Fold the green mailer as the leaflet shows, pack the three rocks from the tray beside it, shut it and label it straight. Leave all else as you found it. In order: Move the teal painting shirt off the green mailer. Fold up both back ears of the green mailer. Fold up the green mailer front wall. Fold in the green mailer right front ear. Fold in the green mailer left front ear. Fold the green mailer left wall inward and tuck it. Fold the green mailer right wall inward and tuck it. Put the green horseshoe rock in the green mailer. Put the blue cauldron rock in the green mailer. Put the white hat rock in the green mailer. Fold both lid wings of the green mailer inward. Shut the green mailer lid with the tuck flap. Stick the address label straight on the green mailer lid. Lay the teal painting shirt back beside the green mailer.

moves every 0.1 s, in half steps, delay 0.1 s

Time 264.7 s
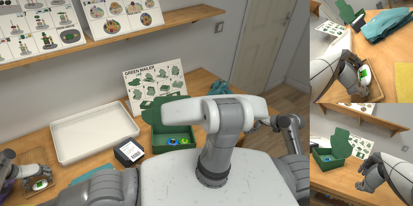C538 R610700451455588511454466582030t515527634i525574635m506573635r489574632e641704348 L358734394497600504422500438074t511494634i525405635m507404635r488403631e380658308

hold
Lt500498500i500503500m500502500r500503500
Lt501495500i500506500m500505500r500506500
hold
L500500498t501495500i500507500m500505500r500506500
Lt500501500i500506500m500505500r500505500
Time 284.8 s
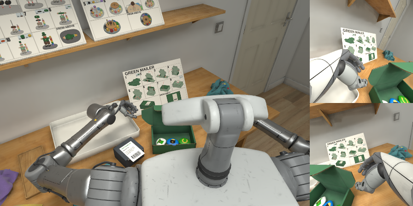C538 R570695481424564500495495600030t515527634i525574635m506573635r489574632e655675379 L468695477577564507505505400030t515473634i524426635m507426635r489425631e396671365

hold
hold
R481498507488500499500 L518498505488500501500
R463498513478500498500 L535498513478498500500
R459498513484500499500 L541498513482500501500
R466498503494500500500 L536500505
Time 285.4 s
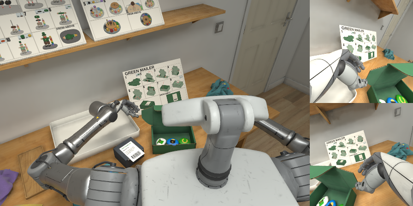C538 R566695482424564495495503600030t515527634i525574635m506573635r489574632e653673384 L472695478577564502505497400030t515473634i524426635m507426635r489425631e398670370

R478496496 L522496498500500500500
hold
hold
hold
hold
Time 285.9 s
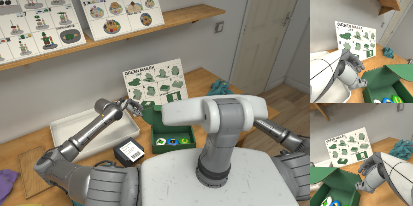C538 R562695483424564493495505600030t515527634i525574635m506573635r489574632e650674387 L477695479577564500505494400030t515473634i524426635m507426635r489425631e401671372

R500498498
R500496496 L498496496
R500496494
hold
hold
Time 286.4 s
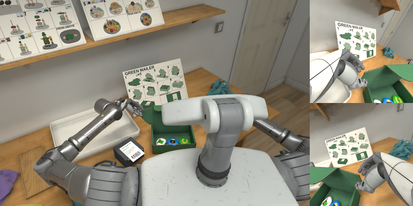C538 R562695483424564493495505600030t515527634i525574635m506573635r489574632e650674386 L476695479577564500505494400030t515473634i524426635m507426635r489425631e401671372

hold
R490498499t501504500i500497500m500497500r500496500 L510498499t501496500i500503500m500504500r500504500
R482496499t501506500i500496500m500496500r500494500 L518498499t501494500i500504500m500505500r500505500
R486498499i500496500m500496500r500494500 Li500504500m500505500r500505500
Rt501505500i500496500m500496500r500494500 L504498498t501495500i500504500m500505500r500505500
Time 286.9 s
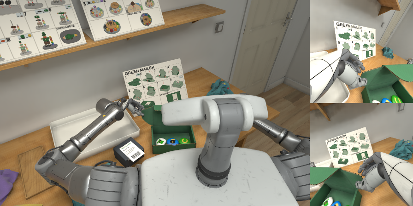C538 R559695483424564493495505600023t515532634i525571635m506570635r489569632e649675387 L478695479577564500505494400022t515468634i524429635m506430635r489429631e402672373

Rt501504500i500496500m500496500r500494500 Lt501496500i500504500m500505500r500505500
Rt501504500i500496500m500496500r500494500 L502498496t501496500i500504500m500505500r500505500
Rt501504500i500496500m500496500r500494500 Lt501495500i500504500m500505500r500505500
Rt501504500i500495500m500496500r500494500 Li500504500m500505500r500505500
Rt501504500i500495500m500496500r500494500 Lt501496500i500505500m500506500r500506500
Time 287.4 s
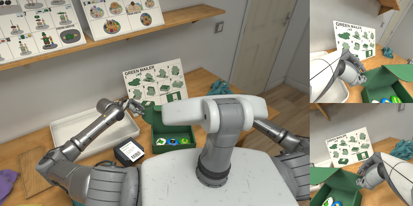C538 R559695483424564493495505600011t516537634i525565635m506565635r489561632e649675387 L479695479577564500505494400010t516463634i524435635m506437636r489436632e402672373

Rt501505500i500495500m500495500 Lt501495500i500505500m500506500r500506500
Rt501505500i500495500m500495500 Lt501495500i500505500m500505500r500505500
Rt500499500i500495500m500495500 Lt500500499i500505500m500501499
Rt500501500i500498500m501500500 Lt500497499i500501500m500503499r500502500
Rt501506498i499498499m500500499r500498500 Lt501493498i500502499m500504498r500504500
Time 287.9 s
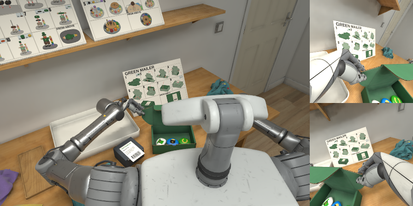C538 R559695483424564493495505600001t517540635i525558636m506558636r489555632e649675387 L479695479577564500505494400001t517460635i525442636m507442636r489444632e402672373

Rt501513496i499498498m500500499 Lt501488496i499503498
Rt501512496i499496498m499498499 Lt501488496m499504498
R500498496500504500500t501511497i499495498m500497499r500499499 L500498496502496500500t501489496i499504498m499505497
R499498488500520498500t501508498 L501500488500480502500t501490497r500502499
R498498478500540498500t500506498i499496499 L502500480500460502500t501490497
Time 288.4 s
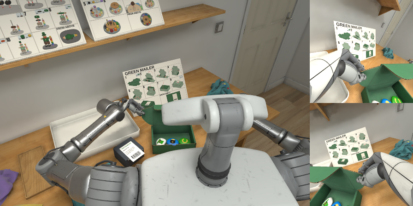C538 R559695483424564494496505600000t517543634i525558635m506559635r489554632e649675387 L479695479576564501506495400000t517457634i524442635m506443636r489447632e402673373

R498498476500550498500t500507498r500498499 L504498476500450502500t501490497m500505498
R496498476500554498500t500508497 L506498476500446502500
R492498473500554498500t501509496i499496498 L510500475500446502500t501489497r500503498
R490498469500550498500t501510496r500496498 L512498471502450502500t501490497i500503499m499507497
R492498477500532500500t501510497 L510498477502468502500t500490497m499508496
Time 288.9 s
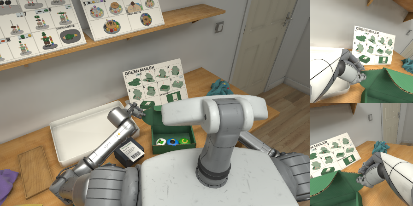C538 R559695478431566528542505591000t517542634i524557635m507559636r489556632e638694377 L479695474566566535550495414000t517457634i524443634m507441637r489450630e413691364

Rt501511497i500498499 L507498488500486500500t500490497r500499500
R496498498500502500500t500510497m499496498 Lt500491497i499503499m500509496
Rt500510497 Lt500491497
Rt500510497 Lt500491497
Rt500510497m500495498 Lt500491497r500499500e492490505
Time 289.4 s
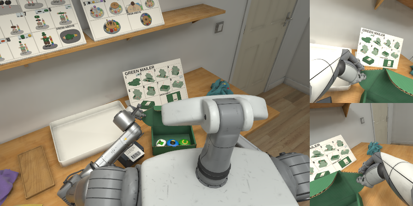C538 R559695476434567535550504586000t517543634i525557635m506560636r489557632e632699376 L480695472562567542559496419000t517457634i524442635m507440637r489449630e419697363

Rt500510497 Lt500491497e465466513
Rt500510497 Lt500491497e444440522
Rt500509497 Lt500491497m499510495e438426525
Rt500509497 Lt500491497r500499500e442420528
Rt500509497 Lt500491497e448418530
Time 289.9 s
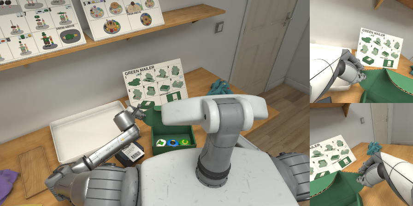C538 R559695476434567535550504586000t517543634i525558635m507560636r489557632e632699375 L480695472562567542559496419000t517457634i524442635m507441637r489448630e409686366

Rt500509497m500495497 Lt500491497m499509496e456420531
Rt500509497 Lt500491497e472444522
Rt499509497 Lt500491497r500499501
Rt499509497 Lt500491497i500503499
Rt499509497 Lt500491497
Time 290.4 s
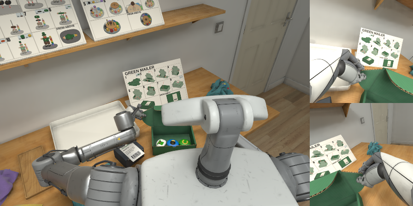C538 R559695476434567535550504586000t517543634i525558635m507560635r489556632e632699375 L480695472562567542559496419000t517457634i524442635m507441637r489447631e399671371

Rt499509497 Lt500491497r500501500
R494500496500504502500t499509497i500498500 L504500496500498500500t500492497
R485500481500522500500t499509497 L515500481500480502500t500492497
R475498464500540498500t499509497e428538497 L529500466500460502500t500492497m499510495
R461498457500546498500t499509497i499497499e408540501 L541500461500452502500t500492498
R451500462500544498500t499508497m499495498e399534508 L551500468500456502500t500492498
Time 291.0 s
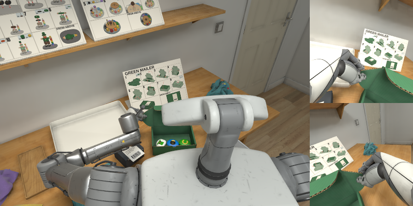C538 R557695473441567545562503578000t517543634i525558636m507560635r489556632e625703374 L482695469555567550570496428000t517457634i525442635m507441636r489448631e404676372

R444500472498536500500t499508497i499495498e401524514 L560500478500464502500t500492497
R443502482498526500500t499508498i499493498r501500500e412514517 L559502486500472502500t500491497i499505498m500507497
R461502489498514500500t499508497i499494497m500498499r500501501e445506512 L541502493t500490497i499504499m500505498r500499500
R480502494t499510497m500499500 L520502498498494500500t500489497m500503499
R490502499t499510496i499492497m500500501 L508502501498500500500t500488496
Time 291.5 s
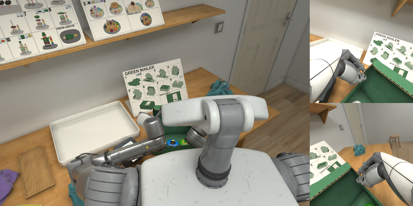C538 R547694467457567560582503557001t517542635i525562636m506557634r489553631e604709376 L492694464537567564587498451001t517459635i525440635m506444635r489448631e423687380

Rt499510497m500499500r500499500 Lt500488496i499506498
R494506496504498500500t499509497 L504506496502502500500t500488496
R492522469520498502500t499509497 L504524470518502501500t500489496e486520467
R492540443534496501500t499509497 L504542442536502501500t500489496e486548427
R491548439534494501500t499509497 L505550438534502501500t500489496e495562411
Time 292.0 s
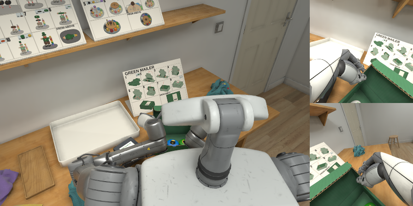C538 R547696465458564564583500555002t517542634i525563636m506558635r489552631e605711373 L493696462536564568588501453001t517459635i524440636m506444635r489448630e423689378

R492548453526496502500t499510497 L507550454524502502500t500489496e504552426
R492548469520496502500t499510497 L506548468520502502500t500489497e507542436
R494550477516496501500t499510497m500499500 L504548476518502501500t500489497e509540434
R493546481516496501500t499509497m500499499 L504546480516502501500t500489497e515540435
R497540482514496501500t498508497 L503540482514502501500t500489497e516534443
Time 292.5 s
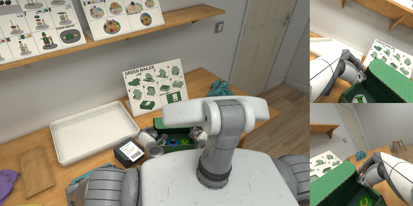C538 R546706454457546577583487554002t517543635i526564637m506557635r489552631e613715354 L493706451535546581588513454001t517458635i525439636m506444636r489448630e424702359

R497526488t499508497i498489497 L503526488508502501500t500489496e511520463
Rt499509497m500499500 Lt500489496
Rt499509497 Lt500489496
Rt499509497 L502502500t500489496
Rt499509497 Lt500489496
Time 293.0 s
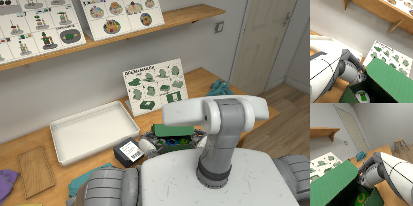C538 R546711452456541580583484554003t517542635i526564637m506557634r489552631e616716350 L494711449536541584588517455002t517459635i525438636m506443636r489448630e426706351

Rt499510497 Lt500489496
Rt499510497 Lt500489496i499508497
Rt499506498i499492498 Lt500489496
Rt500501500i500498500 Lt500489497
Rt500499500i500501500m500501500 Lt500489497
Rr500501500 Lt500489497
Rt500500499i499500499m500502500r500502500 Lt500489497
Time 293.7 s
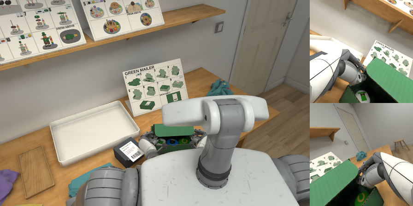C538 R546711452456541580583484554006t517540635i526566637m506557634r489552631e616716350 L494711449536541584588517455002t517459635i525438636m506443636r489448630e426706351

R498502502500498500500t500499499i500500499m500502500 Lt500489496m500504498
Rt499496500i500503499m500504500r500504500 Lt500489496
R500500500t499493500i499505499m500508500r500508500 Lt500489496
Rt499491500i499507499m500511501r500513500 Lt500489497
Rt498491500i499509499m500512501r500516500 Lt500489497
